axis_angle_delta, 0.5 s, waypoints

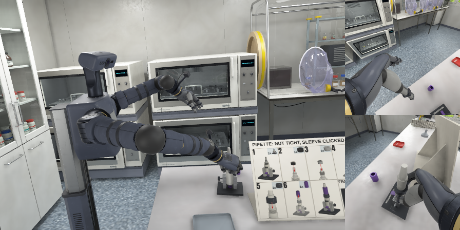R 630 -181 1003, 9 49 -86, 98 -19 0, 29, tips 15 23 124, 24 67 126, 6 68 126, -10 40 66, -21 39 60. L 544 71 1244, 49 -23 -84, -42 -91 0, 96, tips 15 12 123, 21 -106 124, 4 -106 125, -13 -107 122, -28 -104 102. Base. Camera 326 -1211 1554, 6 97 -25, 99 -9 -8

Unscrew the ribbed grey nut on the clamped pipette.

right position: 0.0 0.0 0.0; gripper: 1.1; thumb: 0.4 3.8 -1.5; index: -0.3 -2.0 -0.8; middle: -0.1 -1.8 -0.8; ring: 0.0 0.0 -0.5; little: 0.1 0.1 -0.5
left position: 0.0 0.0 0.0; thumb: 0.0 0.0 0.0; index: 0.0 0.0 0.0; middle: 0.0 0.0 0.0
base: 0.0 0.0 0.0
